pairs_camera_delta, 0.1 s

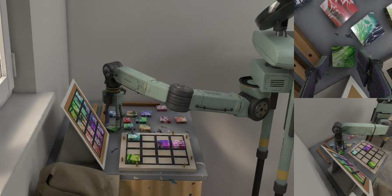R -154 107 1885, -3 93 37, 83 23 -50, 58. Base. Camera 847, 3 -93 -37

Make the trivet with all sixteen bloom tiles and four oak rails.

position x=+0 y=+5 z=+2 rotation rx=+0.0 ry=-0.1 rz=+0.1 | base forward=+0 left=+0 turn_left=+0.0
